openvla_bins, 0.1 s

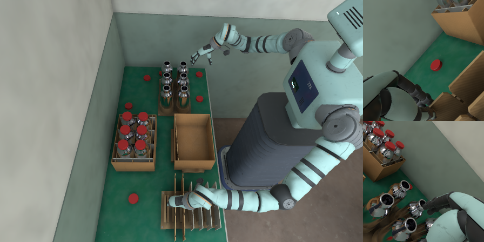R 107 -308 1110, -6 54 84, -100 0 -7, 81, tips 13 -10 103, 20 89 104, 5 90 105. L -27 362 907, -6 54 84, 100 1 6, 0, tips 13 -33 105, 21 -45 106, 5 -45 105. Base. Camera 1086, 6 -54 -84

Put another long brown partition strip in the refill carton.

128 128 128 128 128 128 255 128 128 128 128 128 128 128 128 128 128 126 124 128 128 128 0 128 128 128 128 128 128 128 128 128 128 128 128
